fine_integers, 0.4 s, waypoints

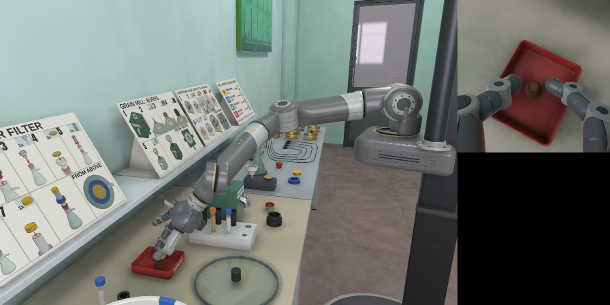R 587 652 849, 48 42 -77, 66 -75 0, 30, tips 0 -28 176, 30 122 160, 0 26 178, -30 123 158. Camera -74 1260 1397, 53 -80 -28, -84 -55 -2
58689,65208,84940,-25727,-9654,-9285,3047,0,-2802,17567,3034,12154,15988,0,2575,17802,-3034,12290,15795

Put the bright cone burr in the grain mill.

56423,65037,91514,-25414,-10466,-8755,3097,0,-2839,17563,3034,12445,15710,0,2547,17793,-3034,12484,15707
